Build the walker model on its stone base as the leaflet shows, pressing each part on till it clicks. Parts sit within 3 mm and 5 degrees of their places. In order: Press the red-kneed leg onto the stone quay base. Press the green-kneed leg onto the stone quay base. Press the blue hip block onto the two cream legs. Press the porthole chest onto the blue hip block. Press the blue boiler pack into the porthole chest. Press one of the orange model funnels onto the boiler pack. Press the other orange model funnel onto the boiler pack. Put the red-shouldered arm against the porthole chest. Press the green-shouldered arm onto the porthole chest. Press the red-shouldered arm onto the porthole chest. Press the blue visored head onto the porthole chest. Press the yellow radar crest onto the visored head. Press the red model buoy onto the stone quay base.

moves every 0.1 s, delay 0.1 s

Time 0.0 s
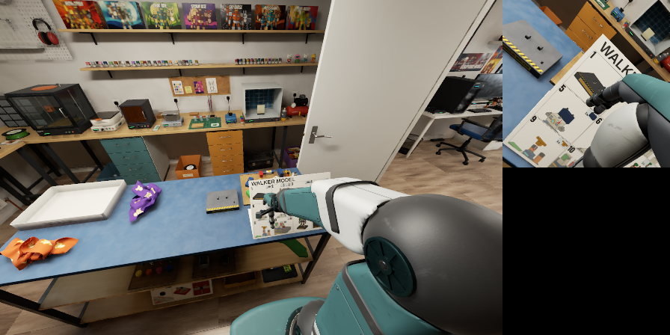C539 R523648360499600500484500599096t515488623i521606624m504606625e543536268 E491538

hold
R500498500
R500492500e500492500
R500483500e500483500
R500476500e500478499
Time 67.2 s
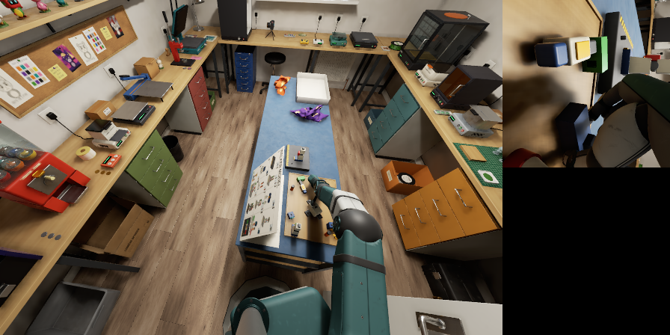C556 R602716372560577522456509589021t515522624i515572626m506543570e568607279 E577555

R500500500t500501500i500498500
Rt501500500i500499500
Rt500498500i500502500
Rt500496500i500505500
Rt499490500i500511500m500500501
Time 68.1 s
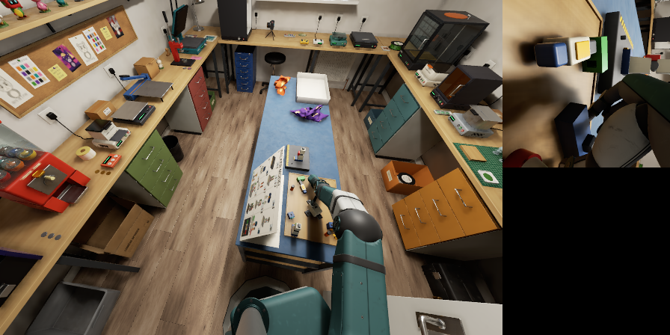C556 R602716372560577522456509589035t515512624i515582626m506543573e568607279 E577555

hold
R497489498
R494478497501500501500m500500501
R494470496504506506500
R497472495506512512500t500494500i500506499
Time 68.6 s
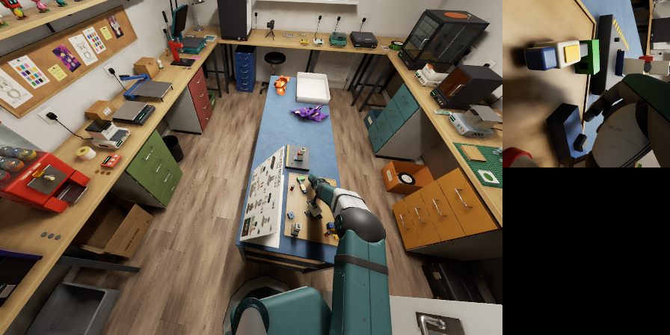C556 R601712372560577522456508589036t515512624i515582626m506543574e568602278 E577555

R500477495507516516500t500482500i500517499
R502483496508518518500t500480499i500519499
R504488496509519519500i500515499
R505490496510519519500
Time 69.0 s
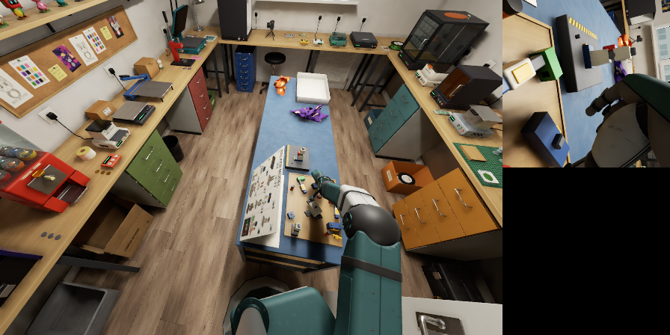C556 R600702370547586520476491597057t515498625i515597625m506543574e568592276 E577555

R505492496510519519500
R504494496510518519500
R504496496510518520500
R505497497510518520500
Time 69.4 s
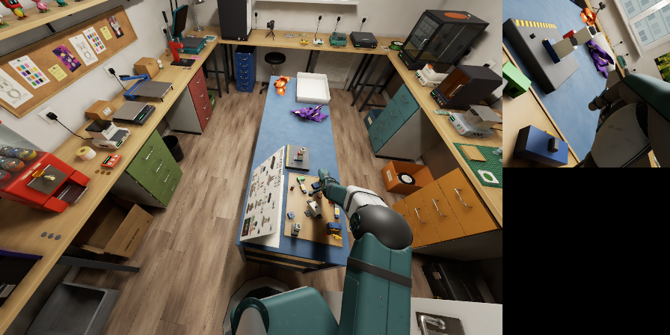C556 R601699368527594522507475597067t515491623i515603624m506543574e570589274 E577555

R506498497510517520500
R505499496511517519500
R505500496511517520500
R505502496511517520500
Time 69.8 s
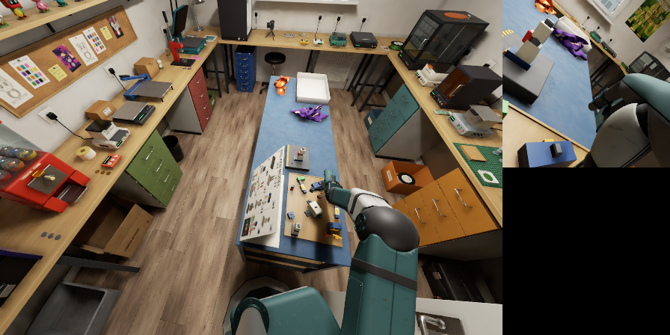C556 R602698367507594532539468586067t515491623i515603624m506543574e572589273 E577555

R506503496512516520500
R505504497512516520500
R505506497512515520500
R504508497512515520500
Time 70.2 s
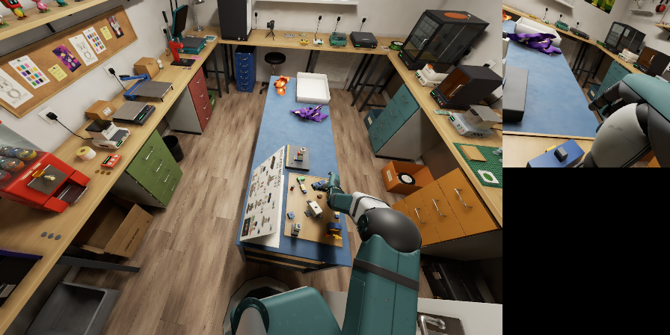C556 R603699367489587548567471568067t515491623i515603624m506543574e574591273 E577555

R504509498512515521500
R504511498512514521500
R504514499512513520500
R503517501511512519500
